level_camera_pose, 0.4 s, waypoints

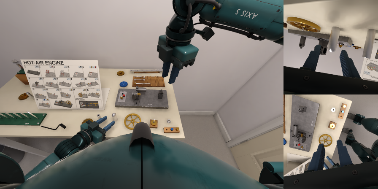R 94 249 289, -1 100 -1, 47 -1 -88, 28. L -174 524 258, 47 44 77, -86 1 52, 44. Base. Head 0 50. Camera 593, 0 77 64, 100 0 0
R523562322499600499547499412028 L456631314547544577414501552044 B500500500 E500500

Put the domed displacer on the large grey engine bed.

L457632317547544577414500552044
